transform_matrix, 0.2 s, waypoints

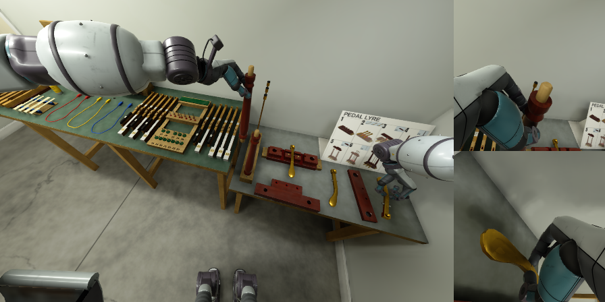R 437 -771 55, -50 23 -84, -48 -87 5, 2, tips 25 42 133, 27 73 135, 9 56 78. L 658 -53 477, -6 -73 -68, -100 7 1, 10, tips 22 -37 153, 23 -79 154, 9 -56 79. Base. Camera 157 2 789, 59 2 -81, 3 -100 0
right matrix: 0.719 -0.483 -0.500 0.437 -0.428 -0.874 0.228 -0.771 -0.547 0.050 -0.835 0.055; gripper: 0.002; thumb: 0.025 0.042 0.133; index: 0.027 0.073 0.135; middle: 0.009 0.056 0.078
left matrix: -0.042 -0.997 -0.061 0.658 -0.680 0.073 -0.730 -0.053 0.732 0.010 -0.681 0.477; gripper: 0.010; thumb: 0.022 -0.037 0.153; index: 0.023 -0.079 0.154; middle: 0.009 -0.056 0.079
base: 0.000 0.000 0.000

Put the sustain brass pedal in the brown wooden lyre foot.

right matrix: 0.650 -0.618 -0.442 0.435 -0.536 -0.785 0.311 -0.766 -0.539 0.035 -0.841 0.075; gripper: 0.000; thumb: 0.026 0.054 0.127; index: 0.030 0.059 0.128
left matrix: -0.042 -0.997 -0.060 0.657 -0.679 0.073 -0.730 -0.052 0.732 0.010 -0.681 0.478; gripper: 0.000; thumb: 0.025 -0.060 0.146; index: 0.027 -0.055 0.146
